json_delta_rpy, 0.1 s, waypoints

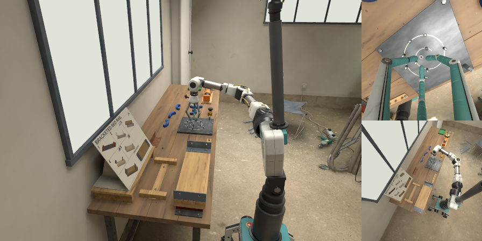R 534 -602 68, 0 0 -100, -89 -46 0, 26, tips 0 -19 199, 17 10 199, -17 10 199. Base. Camera 336 1160 907, 15 -89 -43, -99 -17 0

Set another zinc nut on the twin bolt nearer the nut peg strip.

{"arm": {"position": {"x": 1.1, "y": 1.7, "z": -29.7}, "rotation": {"roll": 0.0, "pitch": -0.1, "yaw": 4.2}, "thumb": {"thumb_x": 0.0, "thumb_y": -0.3, "thumb_z": -0.1}, "index": {"index_x": 0.1, "index_y": 0.1, "index_z": -0.1}, "middle": {"middle_x": -0.4, "middle_y": 0.1, "middle_z": -0.1}}, "base": {"forward": 0.8, "left": 0.1, "turn_left": 0.0}}
